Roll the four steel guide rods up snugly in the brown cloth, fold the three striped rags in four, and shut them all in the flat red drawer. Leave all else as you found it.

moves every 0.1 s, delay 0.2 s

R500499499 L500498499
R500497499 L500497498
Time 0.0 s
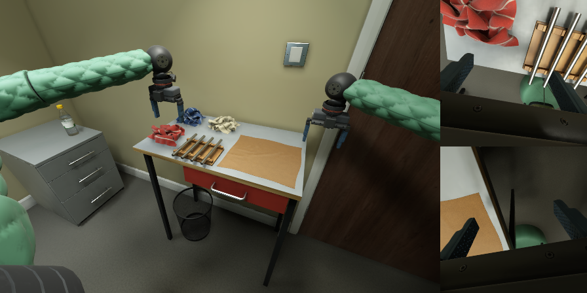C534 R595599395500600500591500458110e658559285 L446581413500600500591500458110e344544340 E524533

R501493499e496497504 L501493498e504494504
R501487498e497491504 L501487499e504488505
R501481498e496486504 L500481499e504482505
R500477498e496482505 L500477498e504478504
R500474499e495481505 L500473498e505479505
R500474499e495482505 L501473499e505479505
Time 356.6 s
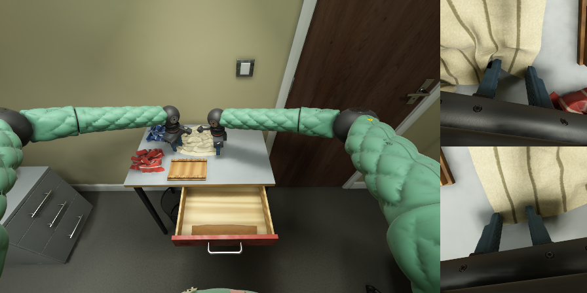C547 R494681407501600500491500600036e601591349 L440681413500600500451500413036e355579332 E500546

hold
hold
R501502499500500501493 L500502499500500500492
hold
hold
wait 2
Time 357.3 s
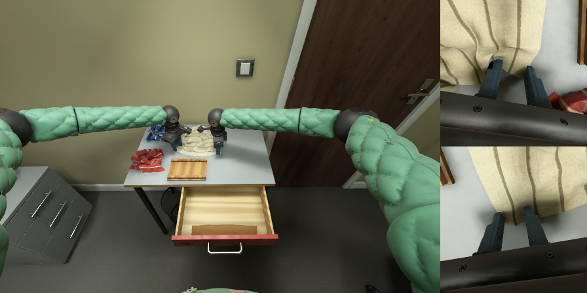C547 R494681407500600500491500600029e602591349 L440681413500600500451500413028e354579331 E500546

L501501498
R501502498500500500495 L501501498500500501495
L500502498
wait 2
R501502498500500500494 L500501498500500500494
hold
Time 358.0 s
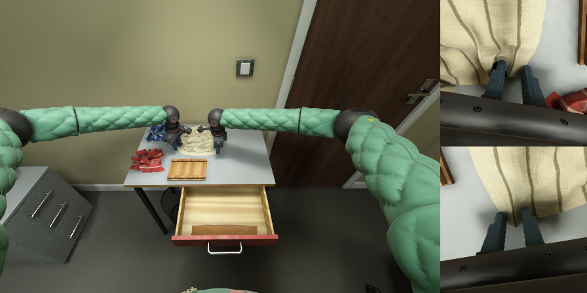C547 R494681407500600500491500600024e602591348 L440681413500600500451500413024e354579331 E500546

L501502498
hold
R501502498500500500494 L501502498500500501495
R501503498
L500502498500500500500
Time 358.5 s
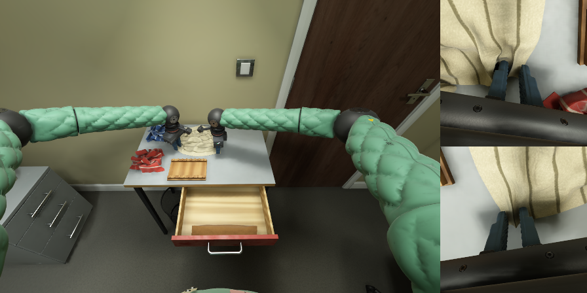C547 R494681407500600500491500600013e602591348 L440681413500600500451500413013e354579331 E500546

hold
R501502498500500500496 L500502498500500500496
hold
hold
hold
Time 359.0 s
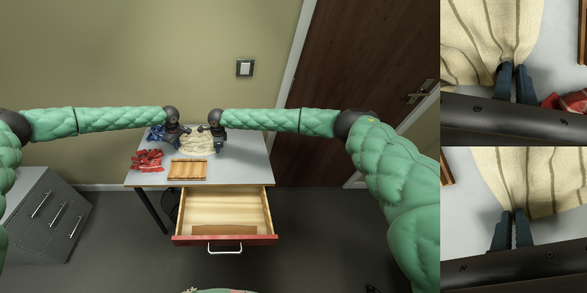C547 R494681407500600500491499600007e602591348 L440681413500600501451500413008e354579331 E500546

R501503499499500500495 L501502498500500501495
hold
R502502498
hold
hold
L500502498500500500490
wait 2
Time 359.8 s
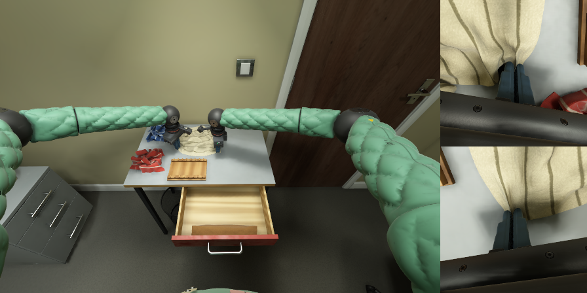C547 R495681407500600500491500600003e602591348 L440681413499600501451500413002e354579331 E500546

R502496499500501499500 L500495497499495500500
R503489499500502499500 L499488497499491500500
R504483499501503500500 L499483497500490500500
R504480498501503500500 L499480496500489500500
R505473498500503500500 L500473495500487500500
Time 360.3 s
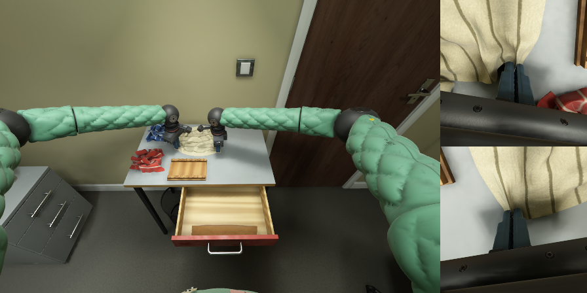C547 R495679406501600500494500600003e604589348 L440678411500600500459500409002e353577330 E500546

R507467499500503500500 L501466494500485500500
R509464499500503500500e505485502 L502463493500484500500e499487501
R509464498499503500500e505484502 L503464493499484500500
R511458499e507483501 L506459493500487500500
R515456497500501500500e511482499 L510456492500491500500
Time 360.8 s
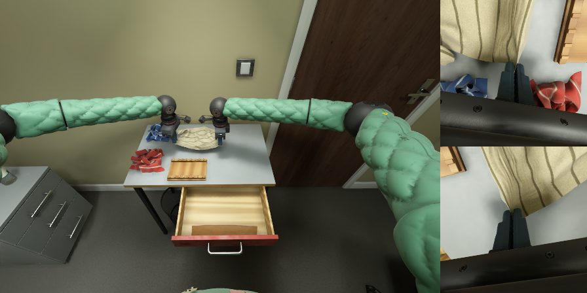C547 R498663406501600501499499600003e609581348 L440663409500600500484500401002e348570328 E500546

R517452497e513478498 L514451492500493500500
R517454495 L515454491499494501500
R519460493 L519460491499496501500
R522469491 L522468490
R524472490 L524472490e512491511
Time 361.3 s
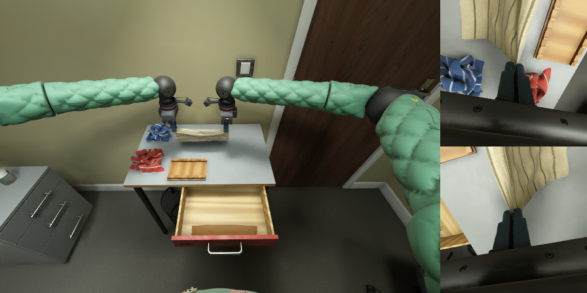C547 R506640405500600501501499600003e619569345 L445640405500600500499500400002e348561328 E500546

R525472490e518488491 L524472490e514489513
R524471489 L525471489
R524472488 L525472489
R527480484 L527480484
R531485480 L530486480
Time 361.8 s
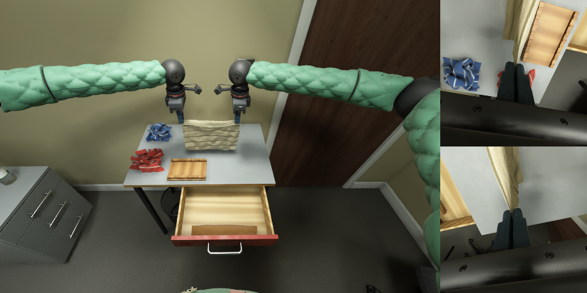C547 R518625399500600501500499600003e631562339 L458625400499600499500499400002e352555332 E500546

R532490478 L531489478
R531490478e524495482 L531489478e518497514
R532489478 L532489478e520495514
R530489478 L530490478
R524494478 L524494479
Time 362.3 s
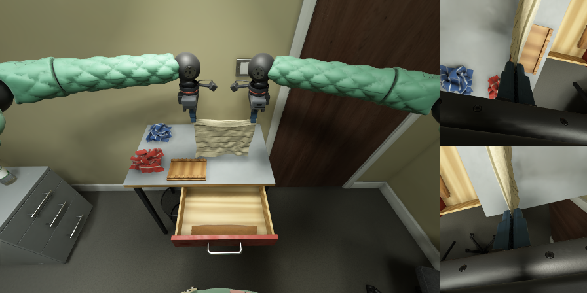C547 R534618389500600501500499600003e647558327 L473618390499600499500499400002e360551338 E500546

R517499479 L517498479
R514501480 L514501480500500499500
R512500480 L513501480
R513500480 L514501480
R513500481 L513500481
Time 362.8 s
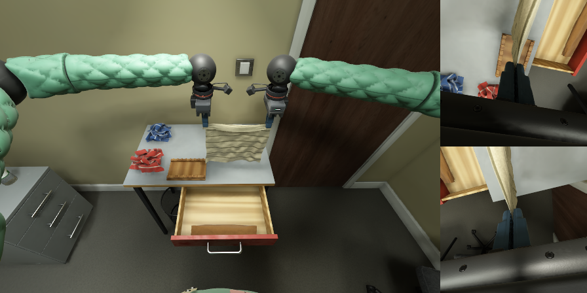C547 R545616379500600501501499600003e657558317 L485616379500600500500500400002e365552342 E500546

R508500488 L508500488
R502499495 L502499495
hold
hold
hold
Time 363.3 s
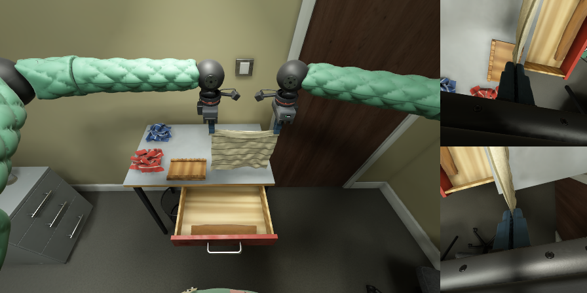C547 R550617373500600500501500600003e660559313 L489617374500600500500500400002e367552343 E500546

hold
R499498498 L499498498
R498498499 L498498498
hold
L498499499
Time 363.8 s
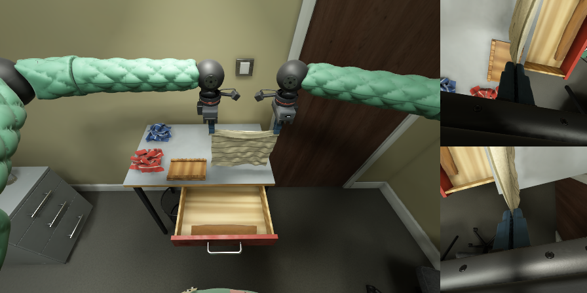C547 R550617373500600500501500600003e660559313 L489617373500600499499499400002e367552343 E500546

hold
hold
hold
hold
hold
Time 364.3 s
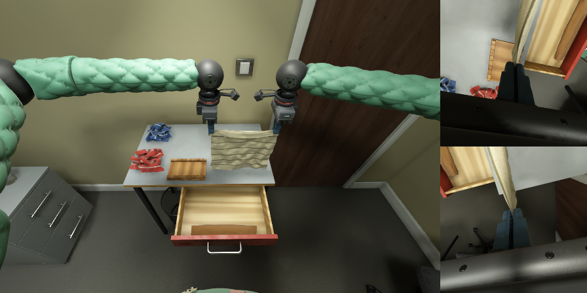C547 R549617373500600500501500600003e660559313 L489617373500600499499499400002e367552343 E500546

hold
hold
hold
hold
hold
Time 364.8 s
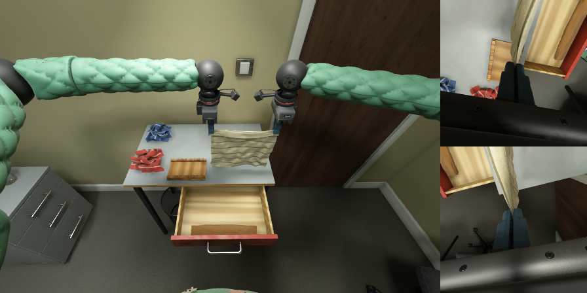C547 R549617373500600500501500600003e660559313 L489617373500600499499499400002e367552343 E500546

hold
hold
R499506503 L498507502e503504502
R500515508 L497516507501499500500
R500521516 L497521515
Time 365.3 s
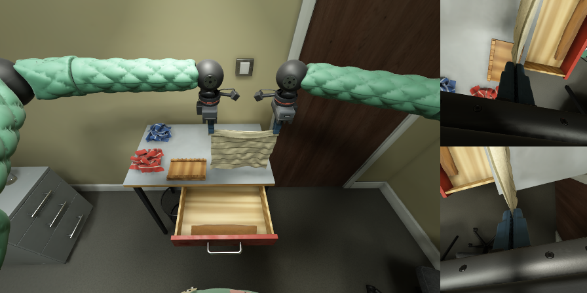C547 R549617373500600500501500600003e660559313 L489617374500600500499500400002e367552343 E500546

R500524522500500500500 L497524521
R500521523 L498522523
R500519522e487509513 L498519523
R500517522e487507513 L498517522
R500516522e487507513 L498517521
